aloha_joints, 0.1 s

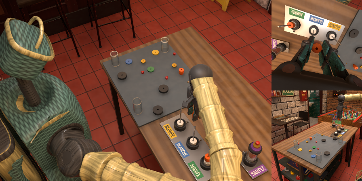R joints 128 68 64 126 -74 -89 69, 566 -315 1074, 1 1 -100, 24 97 1, 25. Torso joints 624. Base. Camera -52 -792 2124, 37 54 -76, 77 -63 -7
[2.230, 1.181, 1.113, 2.200, -1.289, -1.550, 1.204, 0.22, 0.624, 0.000, 0.000, 0.000]

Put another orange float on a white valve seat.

[2.236, 1.220, 1.096, 2.223, -1.304, -1.563, 1.191, 0.15, 0.624, 0.000, 0.000, 0.000]
